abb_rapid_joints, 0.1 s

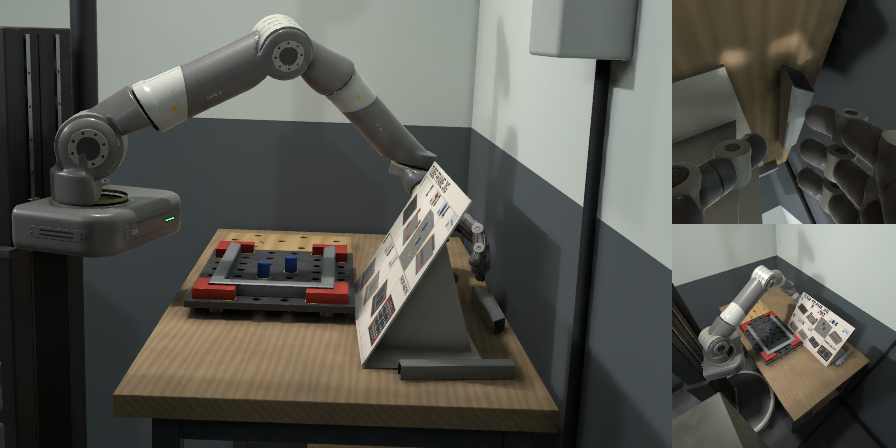R joints -27 56 20 79 -101 86 49, 707 261 51, 54 -57 -63, 84 31 44, 26, tips 0 -26 176, 30 25 178, 0 23 178, -30 24 178. Torso joints 719. Base. Camera 1007 -1409 483, -31 93 -21, 94 33 4
MoveAbsJ [-27.3,56.1,20.1,79.2,-100.9,85.6,48.9], vmax, fine, tool0;
g_MoveTo 26.4;
Set_thumb [0.0,-26.2,175.9];
Set_index [30.3,25.4,178.1];
Set_middle [0.0,23.5,178.2];
Set_ring [-30.3,23.7,177.9];
Set_torso [719.4];
Set_base [0.0,0.0,0.0];

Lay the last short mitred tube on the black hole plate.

MoveAbsJ [-25.1,55.4,20.0,82.3,-104.8,78.6,54.7], vmax, fine, tool0;
g_MoveTo 32.4;
Set_thumb [0.0,-29.1,175.6];
Set_index [30.3,27.4,177.9];
Set_middle [0.0,26.9,178.3];
Set_ring [-30.3,26.9,178.2];
Set_base [0.1,0.0,0.0];
